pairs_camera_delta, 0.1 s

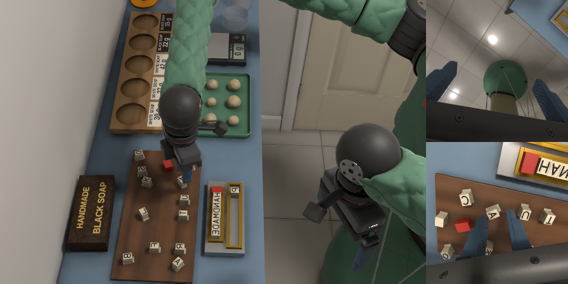R -66 68 1230, 0 66 76, 39 70 -60, 28. L 215 154 911, -1 66 76, -36 -71 61, 110. Camera 1038, 1 -66 -76

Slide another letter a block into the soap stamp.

R: position x=-9 y=+7 z=+11 rotation rx=+0.1 ry=-6.2 rz=-7.2 | L: position x=+0 y=+0 z=+0 rotation rx=-0.1 ry=+0.0 rz=+0.0
